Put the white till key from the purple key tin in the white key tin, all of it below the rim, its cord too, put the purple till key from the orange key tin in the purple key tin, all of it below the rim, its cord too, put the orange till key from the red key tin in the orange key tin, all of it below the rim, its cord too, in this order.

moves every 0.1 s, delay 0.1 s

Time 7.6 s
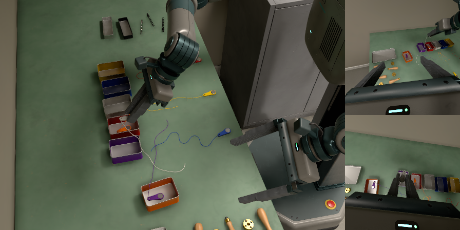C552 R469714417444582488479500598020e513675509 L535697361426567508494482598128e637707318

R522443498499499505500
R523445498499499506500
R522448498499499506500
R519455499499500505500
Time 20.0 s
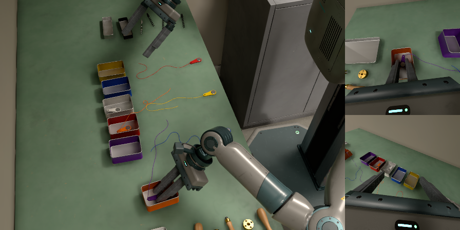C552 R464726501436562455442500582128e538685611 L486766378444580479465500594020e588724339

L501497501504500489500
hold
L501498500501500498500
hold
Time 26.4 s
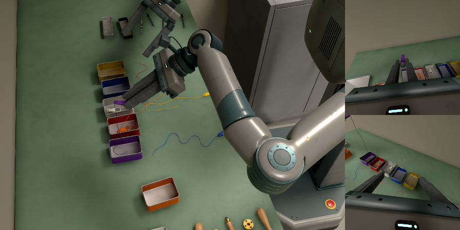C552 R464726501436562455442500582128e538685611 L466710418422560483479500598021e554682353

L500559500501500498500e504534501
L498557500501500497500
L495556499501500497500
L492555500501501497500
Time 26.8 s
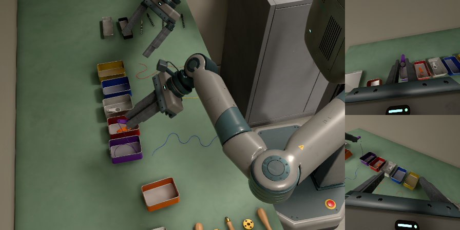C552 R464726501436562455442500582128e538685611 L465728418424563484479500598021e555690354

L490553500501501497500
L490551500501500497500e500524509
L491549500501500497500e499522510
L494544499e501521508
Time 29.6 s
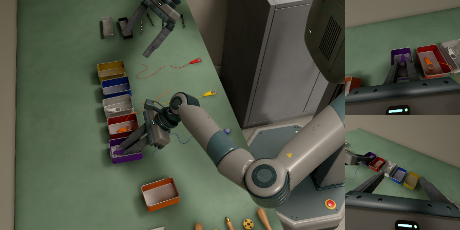C552 R464726501436562455442500582128e538685611 L457765418427567485480500598027e556710360

L502457507500499498500
L502463524501497495500e478477520
L504477542502495491500
L505492552502494489500
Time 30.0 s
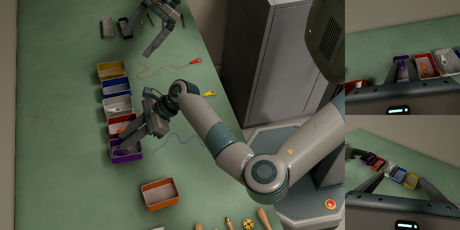C552 R464726501436562455442500582128e538685611 L457751423430569484478499597027e550702364

L505501550502494489500
L505504539502496491500
L504502526502497494500
L503500512
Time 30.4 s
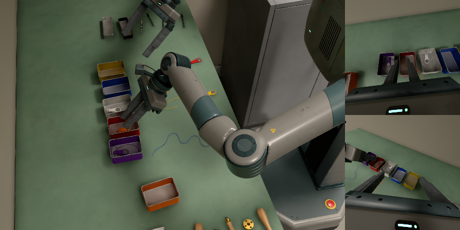C552 R464726501436562455442500582128e538685611 L458751438439577482472500596027e543701377

L502499504
hold
hold
L500502500500502500500
L499505501500505499500
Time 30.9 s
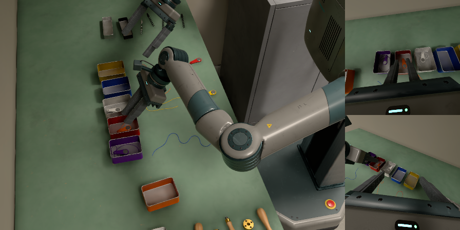C552 R464726501436562455442500582128e538685611 L459751441441579482471500596027e541701380

L498510501500508498500
L497513501501510498500
L497518500501509498500
L498520499501506499500
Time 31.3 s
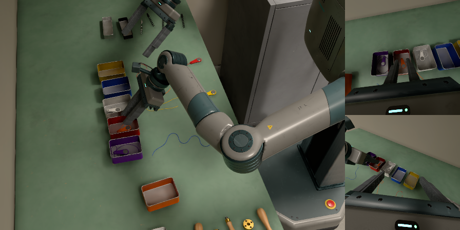C552 R464726501436562455442500582128e538685611 L458755442442580488480501598027e543703378

L499520500
L500518500
L501516500
L502514500
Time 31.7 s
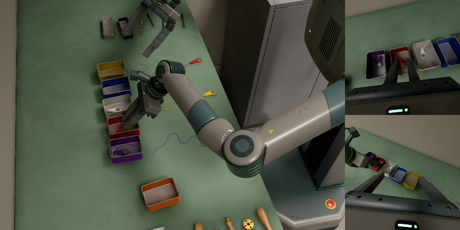C552 R464726501436562455442500582128e538685611 L457763442442581490484500599027e544707378

hold
L501503499
hold
L501500499500501500473
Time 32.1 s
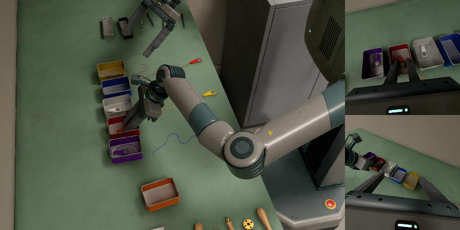C552 R464726501436562455442500582128e538685611 L457766442442581490484500599027e544708378

hold
hold
hold
L501499500501500500500
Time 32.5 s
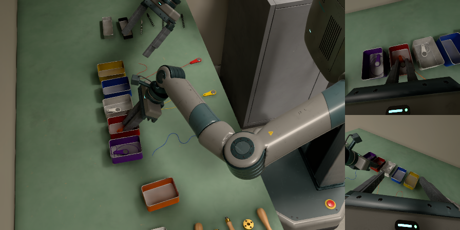C552 R464726501436562455442500582128e538685611 L457766442442581491484500599020e545708378

L501499499507500501500
L501498498513500502500e510505482
L501496497514500502500
L501495497511500502500
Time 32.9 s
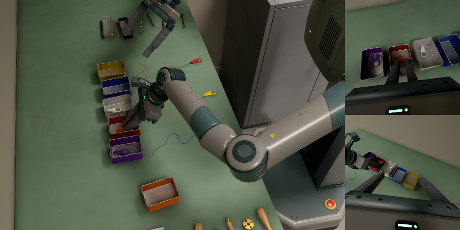C552 R464726501436562455442500582128e538686611 L457766442441581498484491598020e547709373

L501495499507500501500
hold
hold
hold
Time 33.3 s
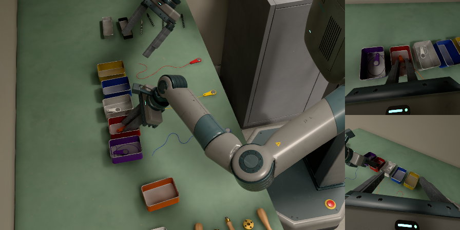C552 R464726501436562455442500582128e538686611 L457765442440580505485483597020e549710370

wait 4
L502500499
hold
hold
hold
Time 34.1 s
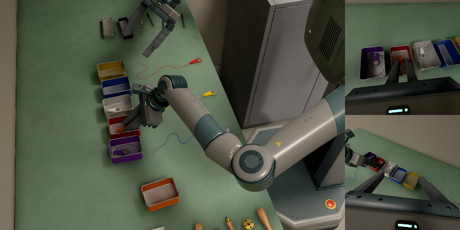C552 R464726501436562455442500582128e538686611 L457765442440580505485483597020e549710370

L501487499
L501474499
L501455499500499501500
L501443500
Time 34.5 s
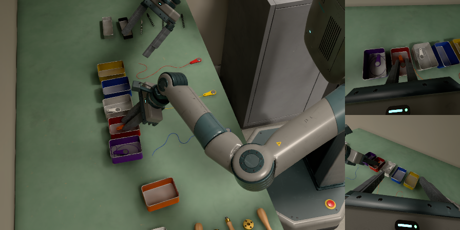C552 R464726501436562455442500582128e538686611 L457757441440580505484483597020e548707369

L503436502
L506434504499499500500e489462502
L511433507498499501500
L514433510498499502500
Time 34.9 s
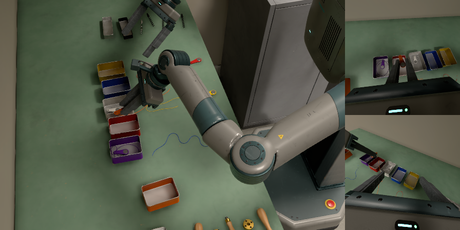C552 R464726501436562455442500582128e538685611 L459735443439579503483483597020e545694369

L516434511498498502500
L516434511498498502500
L516434511497498502500
L516435511497498502500
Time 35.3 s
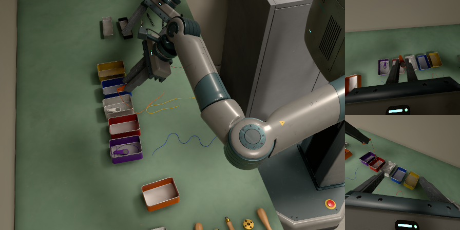C552 R464726501436562455442500582128e538685611 L464712447437577500482485597020e541681372

L516437510497498503500e493459513
L516441511498498503500
L513449508498497503500
L511458507498498502500
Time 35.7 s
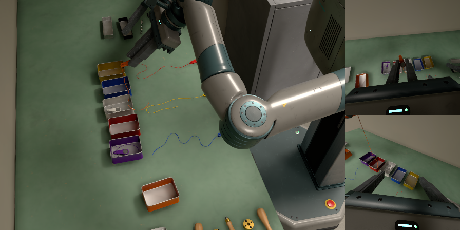C552 R464726501436562455442500582128e538685611 L469691451434575496480488597020e539667377

L506469504498498502500
L504478501498498502500
L502485500498498503500e500486506
L501486499497498503500e502481503
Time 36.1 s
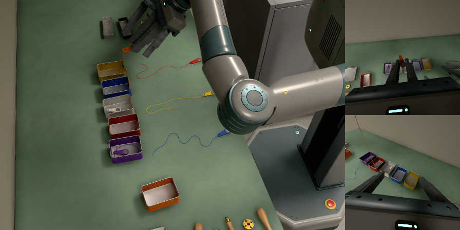C552 R464726501436562455442500582128e538685611 L470682452432573492478490597020e539661380

L503482495497498503500e505475499
L505475490498498502500e506475497
L508471483498498502500e510474490
L509470477498498502500e515470484
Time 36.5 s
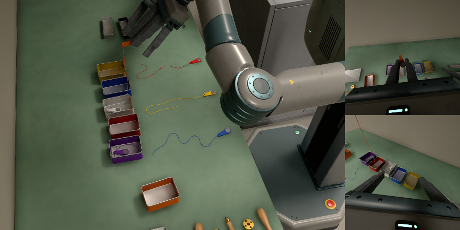C552 R464726501436562455442500582128e538685611 L471675449430571488476492597020e541651379

L511474469498498503500e518473478
L513480463498498503500
L516490457498498502500
L518496451498498502500
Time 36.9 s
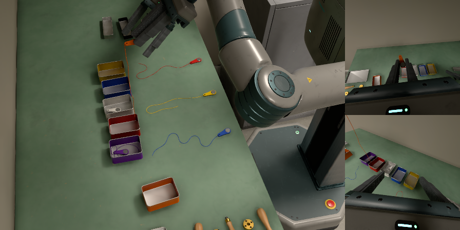C552 R464726501436562455442500582128e538685611 L475667438428568485474494596020e548644370

L520499443498498502500
L522500438497498502500
L523500435497497502500
L523500435497497502500e539510452
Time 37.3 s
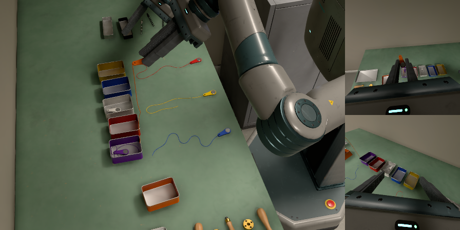C552 R464726501436562455442500582128e538685611 L482668417427565481472496596020e558648353

L522500439498497502500e541509455
L520500444498498502500
L518500451498498502500
L516500457497498502500
